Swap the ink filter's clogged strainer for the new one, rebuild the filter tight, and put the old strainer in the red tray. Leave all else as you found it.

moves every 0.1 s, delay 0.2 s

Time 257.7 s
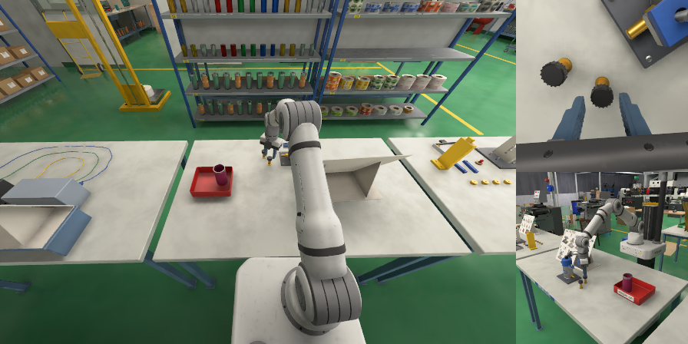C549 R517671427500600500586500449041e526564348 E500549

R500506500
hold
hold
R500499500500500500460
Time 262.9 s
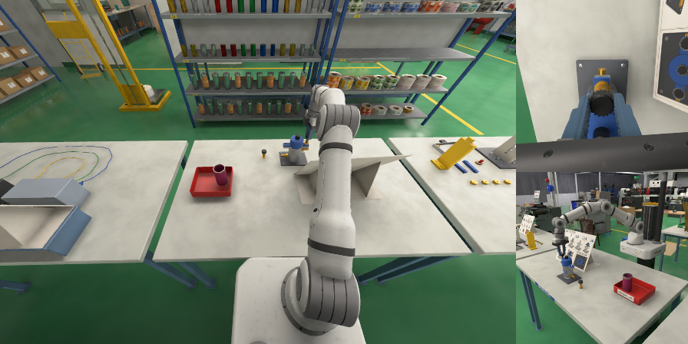C549 R569644438501600500479500402028e552566348 E500549

R499502499499556501500
R499502499499556501500
R499502499499556501500
R499502499499557501500
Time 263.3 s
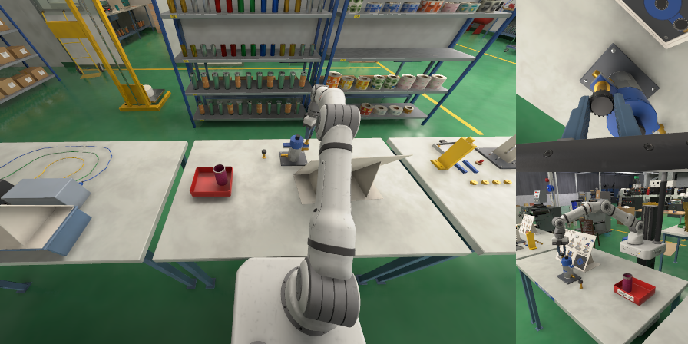C549 R569644438501600500414501450028e552566348 E500549

R499502499500557501500
R499502499500556501500
R499502500499556501500
R499502500500556501500
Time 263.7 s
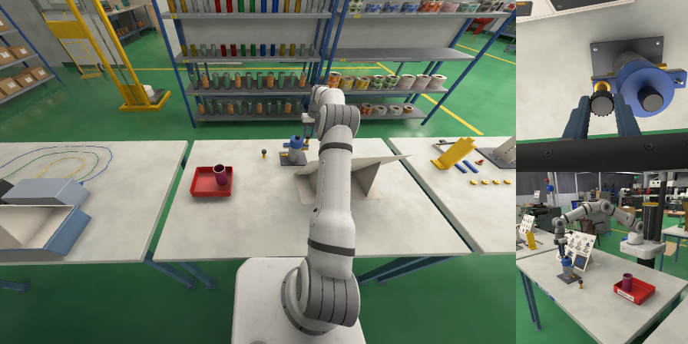C549 R569644438501600500404501529028e552566348 E500549

R499502499500557501500
R499502499500557501500
R499502499500556501500
R499502499500556501500
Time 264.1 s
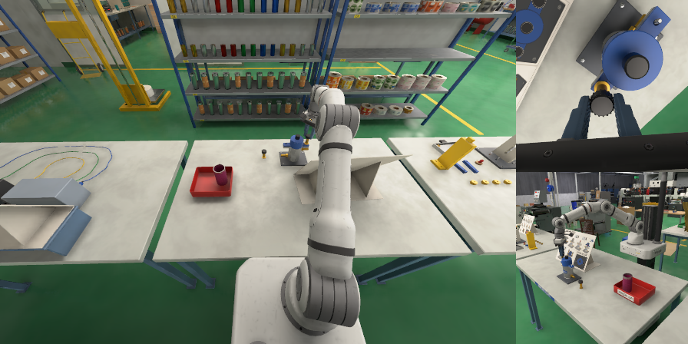C549 R569644438501600500448500585028e551566348 E500549

R499502499500557501500
R499502499500557501500
R499502499500556501500
R499502499500556501500
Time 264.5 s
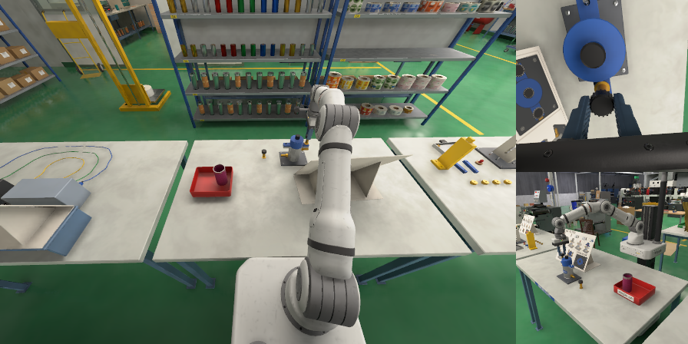C549 R569644438501600500537500593028e552567348 E500549

R499502499500556501500
R499502499500556500500
R499502499500553500500
R499502499500534501500
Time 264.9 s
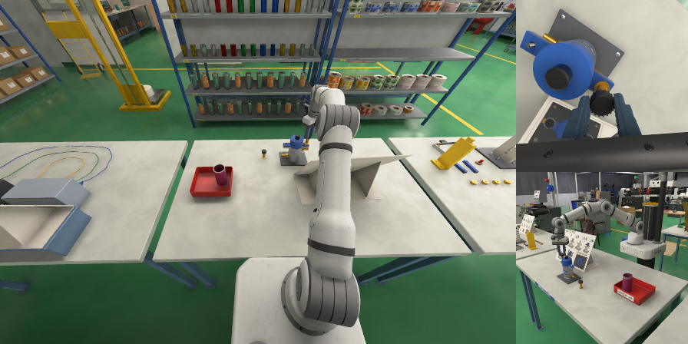C549 R569644438500600500593500536028e552566348 E500549

hold
hold
R499502499500501500500
hold
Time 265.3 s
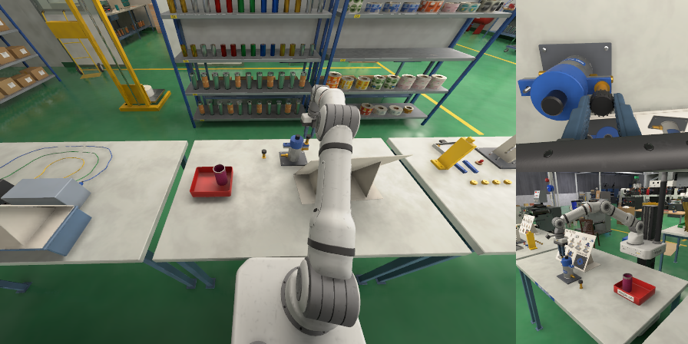C549 R569644438500600500600500507028e552566348 E500549

hold
R499502499500477500515
R499502499500454500508
R499502499500445500500
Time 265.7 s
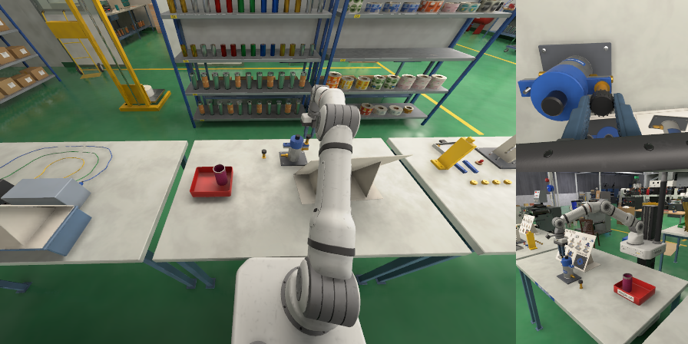C549 R569644438500600500599500510028e552566348 E500549

R499502499500444500500
R500500500500444500500
R500499500500444500500
R500499500500444500500
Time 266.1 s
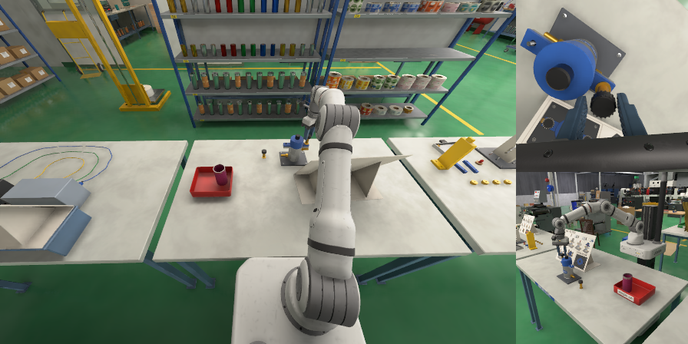C549 R569645438500600500553500585036e552566348 E500549

R500499500500445500500
R500499499500445500500
R500500499500444500500
R500500500501444500500
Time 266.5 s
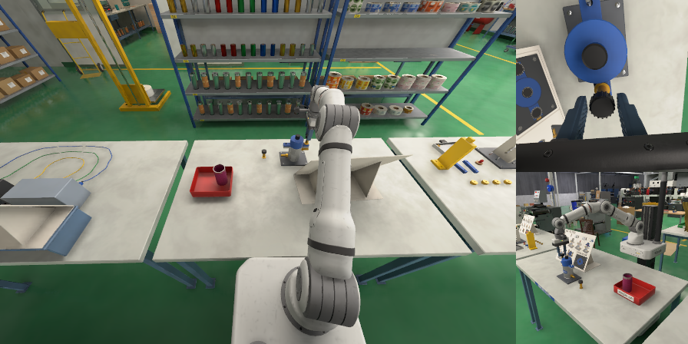C549 R569645438500600500484500599036e552567349 E500549

R500500500500445500500
R501499500500445500500
R500499500500444500500
R500499499500444500500
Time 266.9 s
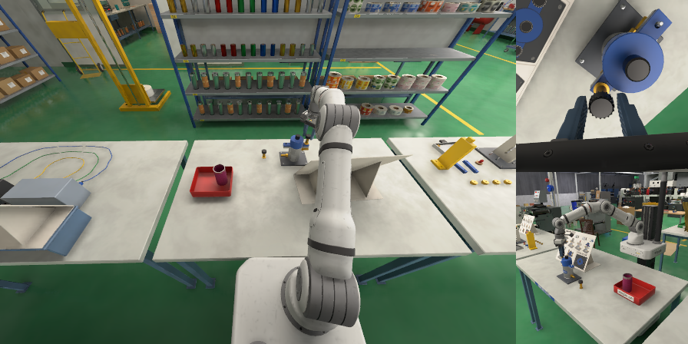C549 R569645438500600500411500546036e552567348 E500549

R500500499500444500500
R500500500500445500500
R500500500500445500500
R500499500501444500500
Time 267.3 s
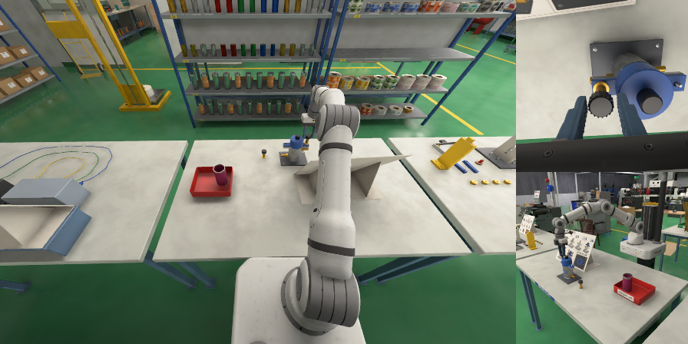C549 R569644437500600500406500466036e552567349 E500549

R500499500501444500500
R500499499500445500500
R500500500500445500500
R500500500500444500500
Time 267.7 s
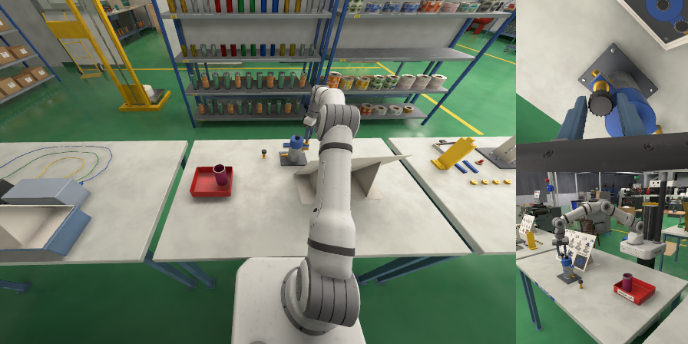C549 R569644438500600500452500412036e552566348 E500549

R500500500501444500500
R500500500501444500500
R500499499500445500500
R500499499500445500500
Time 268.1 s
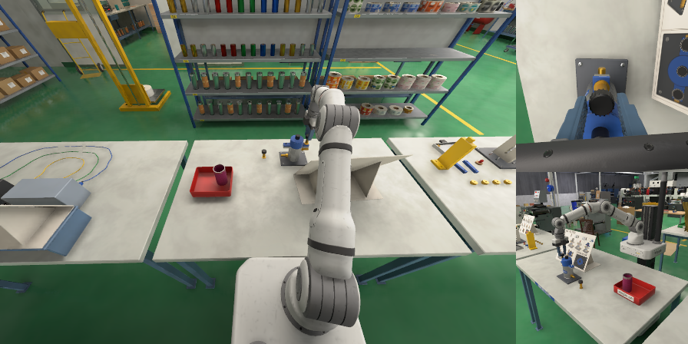C549 R569644438500600500542500409036e552566348 E500549

R500500500501452500464
R500500500501490500500
R500499500500531500500
R500499500499552500500
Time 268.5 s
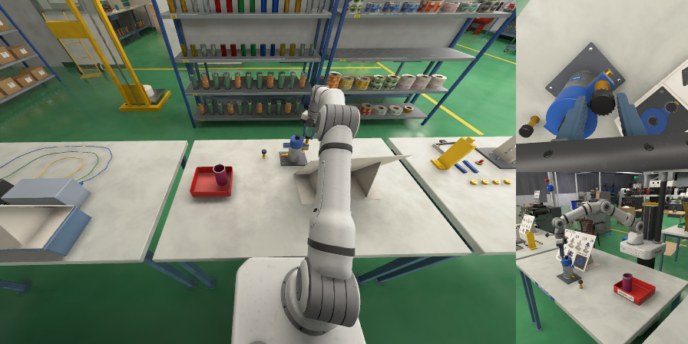C549 R569644437500600500586500448035e552566348 E500549

R500499500499556500500
R500499500500556500500
R500499500500556500500
R500499499499556500500
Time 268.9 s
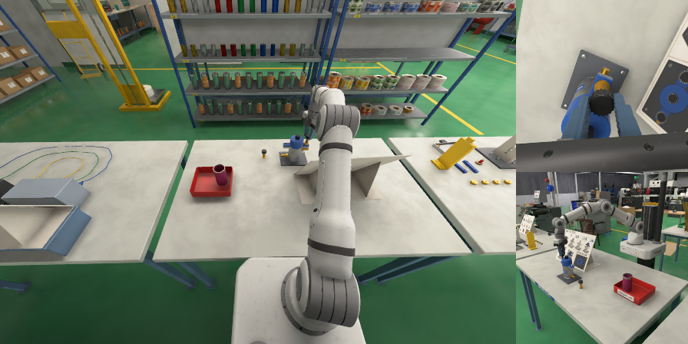C549 R569644437500600500519500402028e552566348 E500549

R500499499499555500500
R500499499499555500500
R500499499499556500500
R500499498499556501500
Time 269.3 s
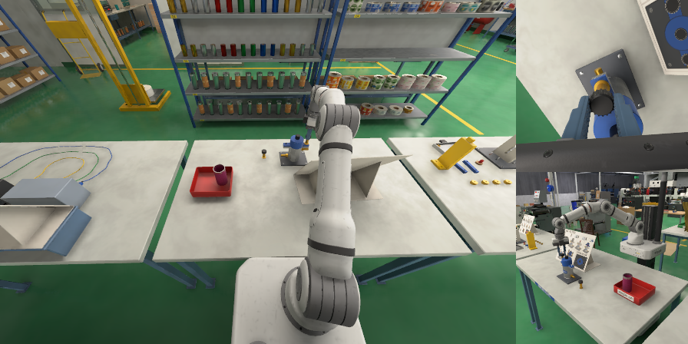C549 R569644438500600500449501414028e552566348 E500549

R500499498499556501500
R500499498499556501500
R499499498499556501500
R499499498499555501500
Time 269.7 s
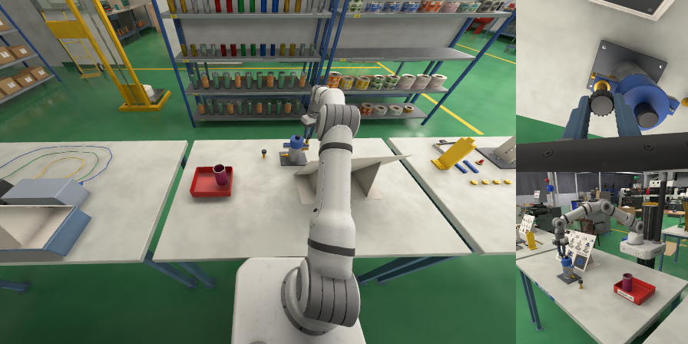C549 R569644438501600500401501489028e552566348 E500549

R499499498499555501500
R499499498500556501500
R498499498500556501500
R498499498500556501500
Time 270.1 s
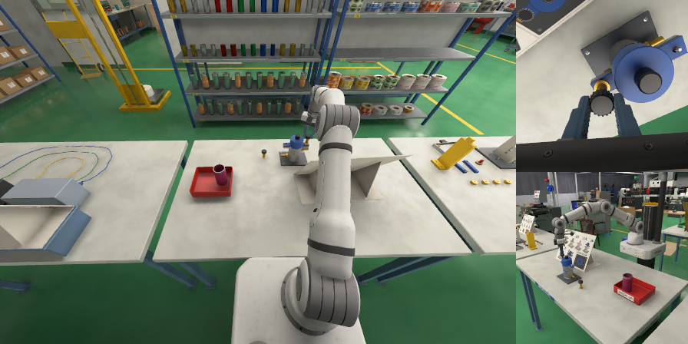C549 R569644438501600500418501557028e551566348 E500549

R498499499500556501500
R498499499500555501500
R498499499500555501500
R498499499500556501500
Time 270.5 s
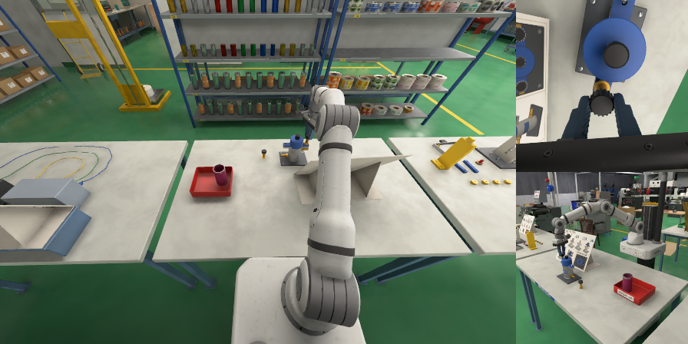C549 R569645438501600500487500599028e551567348 E500549

R498499499500556501500
R498499500501556501500
R498499500501556501500
R498499500500555501500
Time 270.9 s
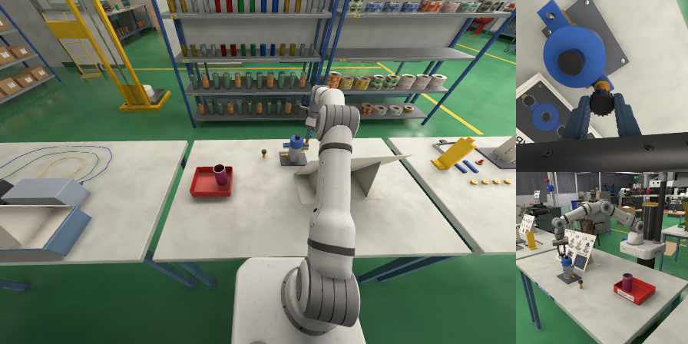C549 R569645437501600499564500577028e552567348 E500549

R498499500500551500500
R499499500500533500500
hold
hold
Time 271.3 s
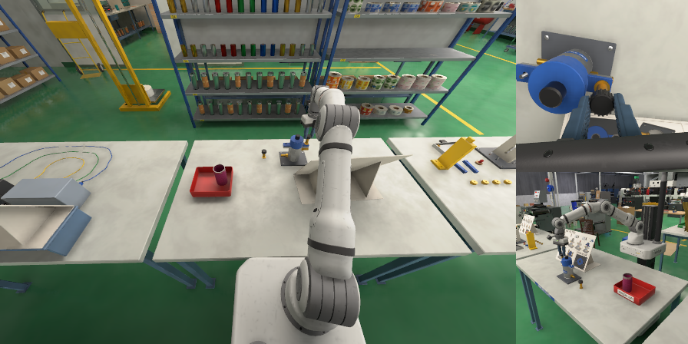C549 R569645437500600499600500508028e552567348 E500549

hold
R499499500501477500515
R499499500501454500508
R499499500500445500500
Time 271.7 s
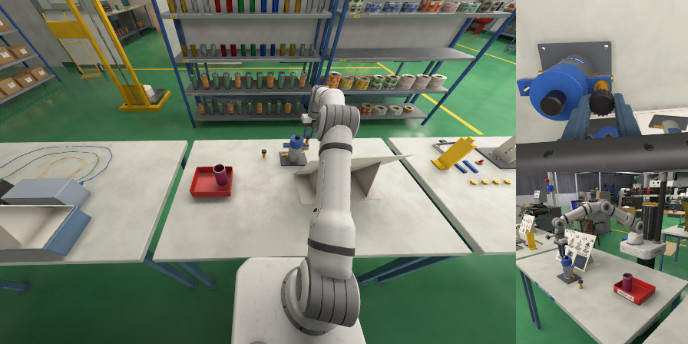C549 R569645437500600500598500519028e552566348 E500549

R499500500500444500500
R500500500500444500500
R500500500500444500500
R500500500500445500500
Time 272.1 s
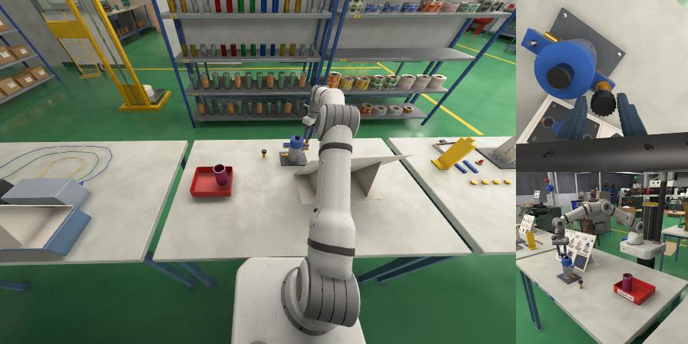C549 R569645437500600500553500585036e551566348 E500549

R500500500500445500500
R501500500500444500500
R500499499500444500500
R500499499500445500500
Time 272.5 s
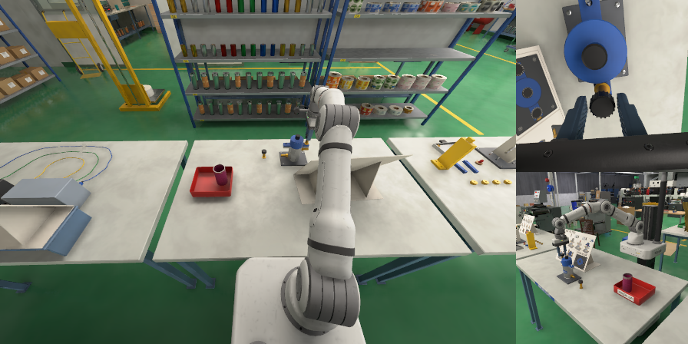C549 R569645438500600500484500599036e552567348 E500549

R500499500500445500500
R500500500500444500500
R500500500500444500500
R500500499500444500500
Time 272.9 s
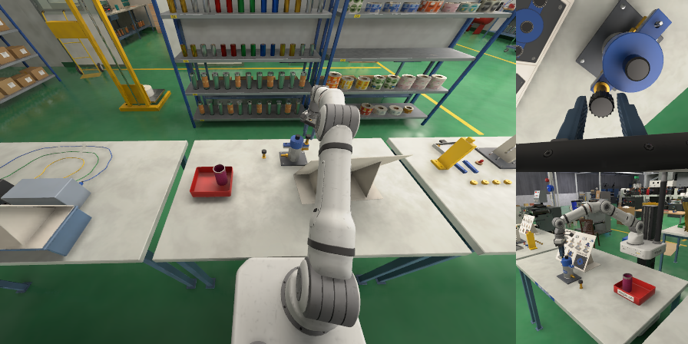C549 R569644438500600500411500546036e552566348 E500549

R500500499500444500500
R500500500500445500500
R500499500500445500500
R500500500500444500500
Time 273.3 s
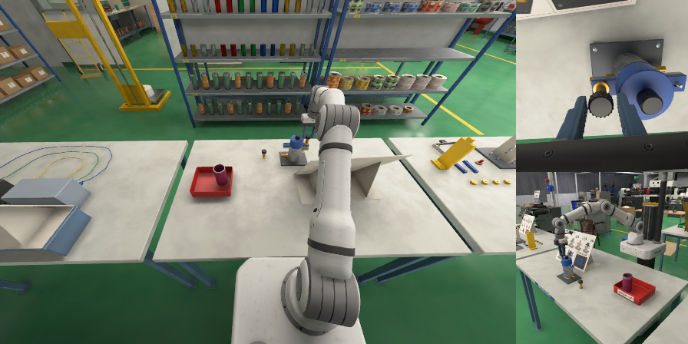C549 R569645437500600500403500475036e552567348 E500549

R500500500501444500500
R500500500501445500500
R500499499500445500500
R500499499500444500500
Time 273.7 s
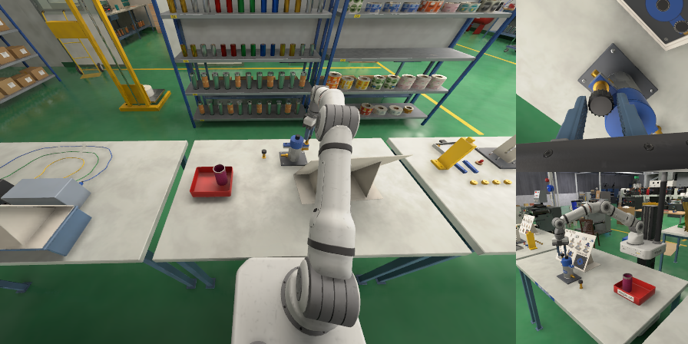C549 R569645438500600500461500408036e552566348 E500549

R500500500500444500500
R500500500501445500500
R500500500501445500500
R501499500500444500500
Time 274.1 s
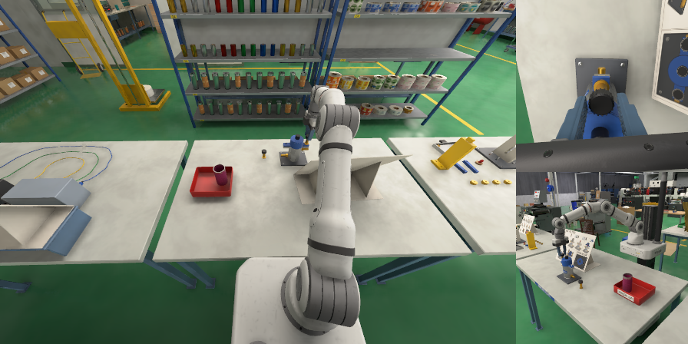C549 R569645437500600500541500409036e552567348 E500549

R501499500500452500464
R500500500500490500500
R500500499500531500500
R500500499500552500500
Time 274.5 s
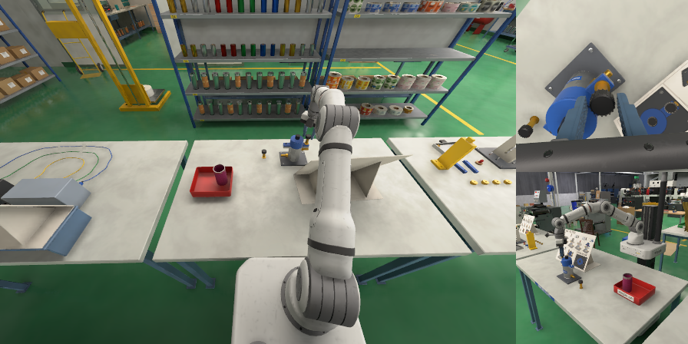C549 R569645437500600500586500448036e552567348 E500549

R499500500500556500500
R500500500500556500500
R500500499500555500500
R500500499499555500500
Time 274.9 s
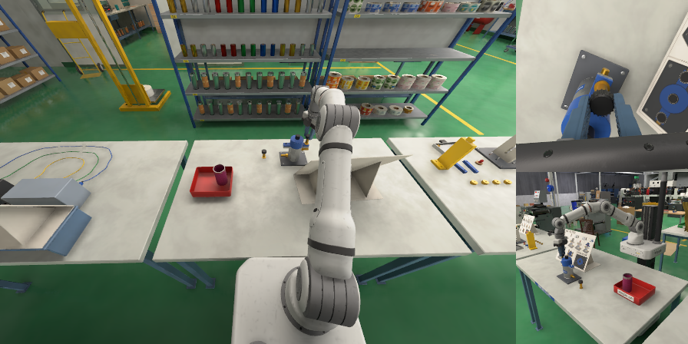C549 R569645438500600500529500404028e552566348 E500549

R500500499499556500500
R500500499499556500500
R500500499499556500500
R500500499499556501500
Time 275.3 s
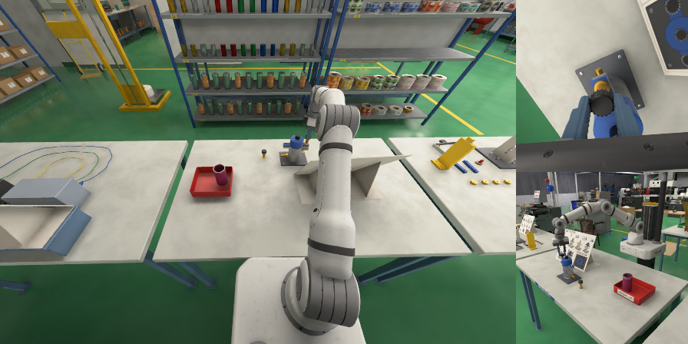C549 R569645438500600500449500414028e552566348 E500549

R499500499499556501500
R499500499499555501500
R499500499499555501500
R499499498499556501500
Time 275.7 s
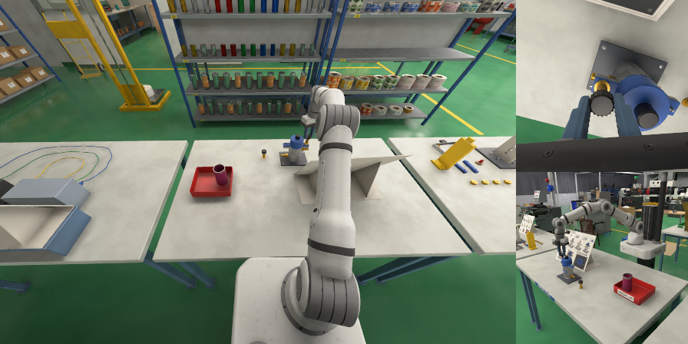C549 R569645438501600500401501489028e551566348 E500549

R499499498500556501500
R499499499500556501500
R499499499500556501500
R498500499500556501500
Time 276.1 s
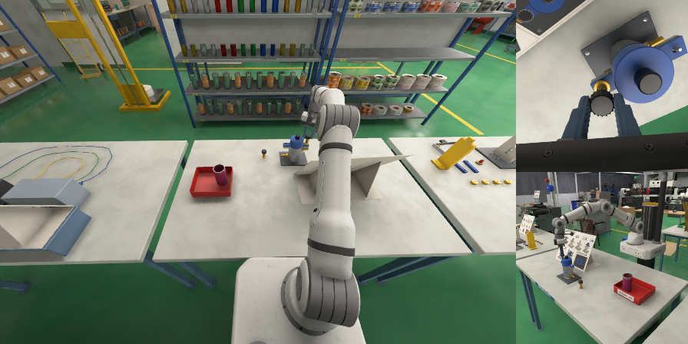C549 R569645437501600500418501558028e551566348 E500549

R498500499500555501500
R498499499500555501500
R498499499500556501500
R498499499500556501500
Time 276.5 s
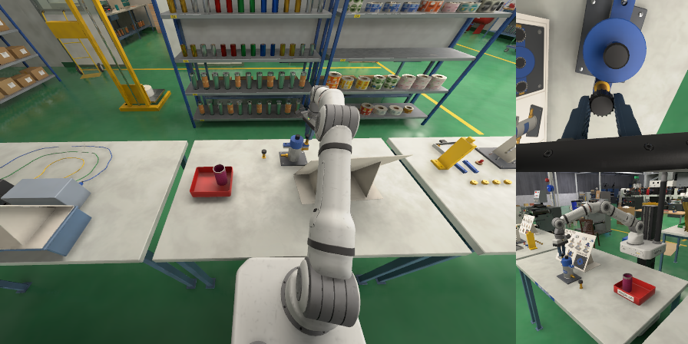C549 R569645438501600500487500599028e551567349 E500549

R498499499500556501500
R498500500500555501500
R498500500500555501500
R498500500500556501500
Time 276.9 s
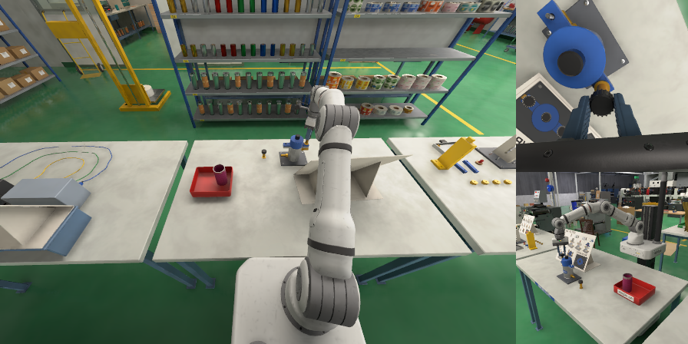C549 R569645437501600499572500570028e552567349 E500549

R499499500500552500500
R499499500501533500500
hold
R499499500500502500500
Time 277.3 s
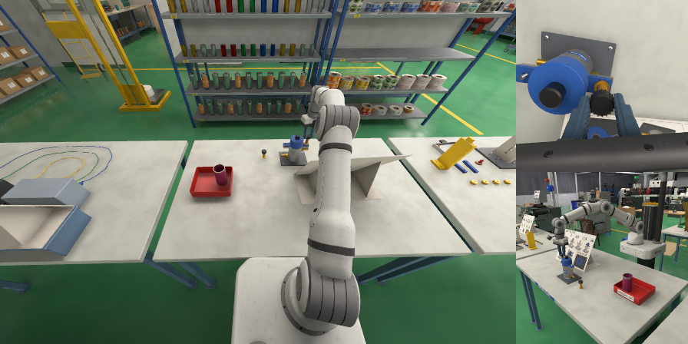C549 R569645437500600500600500508028e552567348 E500549

hold
hold
R499499500500477500514
R499499500500454500508
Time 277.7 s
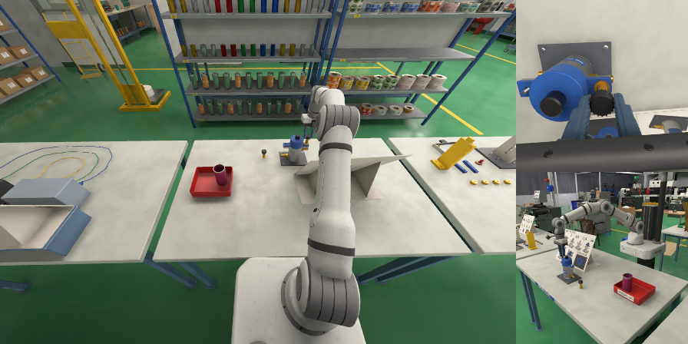C549 R569645437500600500600500506028e552567348 E500549

R499499500500444500500
R499500500500443500500
R500500500500444501500
R500500500500445501500
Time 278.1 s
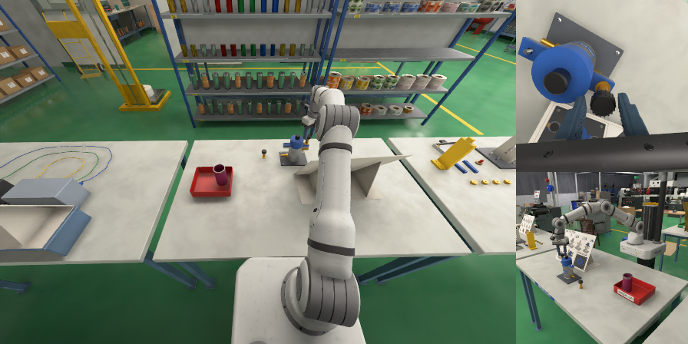C549 R569645438501600500569500572036e552567349 E500549

R500499499501445500500
R500499499501444500500
R500499499500444500500
R501500500500444500500
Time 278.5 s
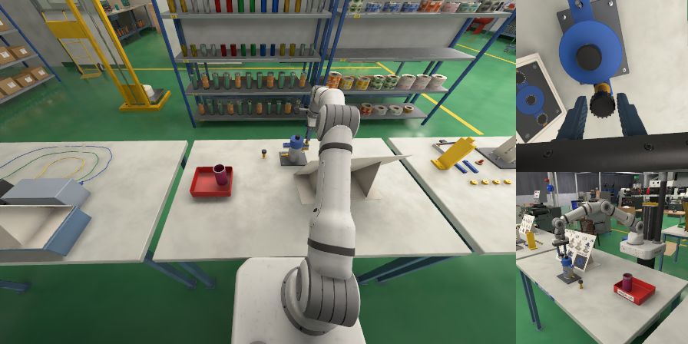C549 R569645437500600500494500600036e552566348 E500549

R500500500500444500500
R500500500500445500500
R500500500500445500500
R500500500501444500500
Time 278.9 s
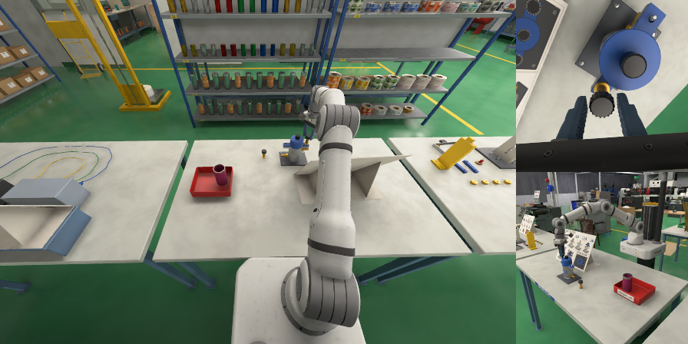C549 R569645438500600500417500555036e552567349 E500549

R500499500501444500500
R500499499500445500500
R500500500500445500500
R500500500500444500500
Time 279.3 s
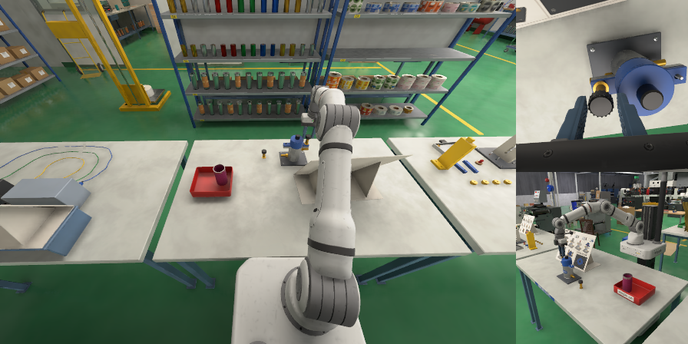C549 R569645438500600500401500486036e552567349 E500549

R500500499501444500500
R500500499501444500500
R501499500500445500500
R501499500500445499500
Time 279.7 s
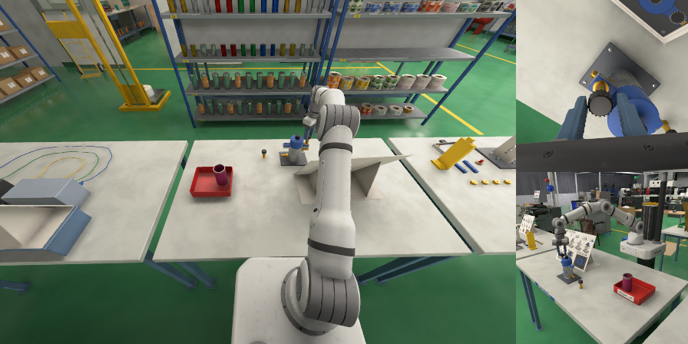C549 R569645437500600500452500412036e552566348 E500549

R500500500501444500500
R499500500501444500500
R500500500500445500500
R500500500500445500500
